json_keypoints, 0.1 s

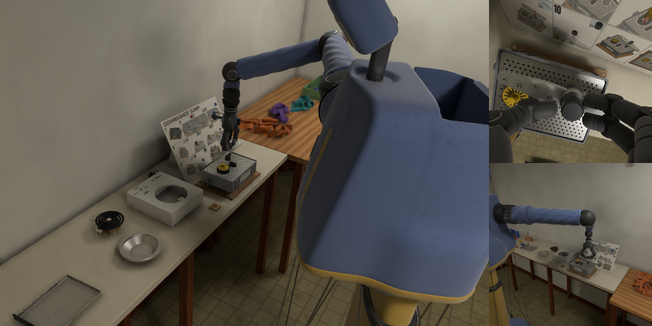R 467 -786 152, -1 -1 -100, -18 -98 1, 33, tips 0 -29 158, 15 27 160, -15 27 160. Base. Camera 266 954 1108, 6 -86 -51, -99 -11 8
{"arm": {"points": [467.8, -784.5, 272.1, 471.4, -759.3, 151.8, 462.0, -811.7, 152.3], "thumb": [0.0, -28.7, 158.4], "index": [15.2, 26.7, 160.1], "middle": [-15.2, 27.5, 160.2]}, "base": [0.0, 0.0, 0.000]}

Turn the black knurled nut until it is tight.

{"arm": {"points": [467.8, -784.5, 271.9, 471.3, -759.7, 151.7, 462.1, -811.1, 152.2], "thumb": [0.0, -27.1, 158.5], "index": [15.2, 25.3, 160.1], "middle": [-15.2, 25.9, 160.3]}}
